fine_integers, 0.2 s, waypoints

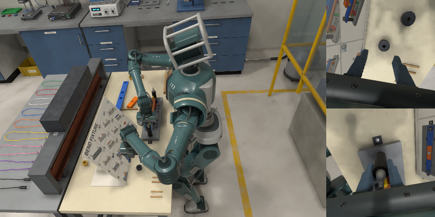R 277 84 84, 0 0 -100, 100 0 0, 26. L 327 305 86, 0 1 -100, -100 1 0, 51. Base. Camera 54 1019 1099, 10 -73 -67, -99 -5 -9
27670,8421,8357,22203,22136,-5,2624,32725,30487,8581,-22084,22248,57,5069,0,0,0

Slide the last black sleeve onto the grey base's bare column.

27677,8430,8346,22258,22191,126,4099,31926,30444,5581,-22161,22161,20,5070,-61,-38,-1
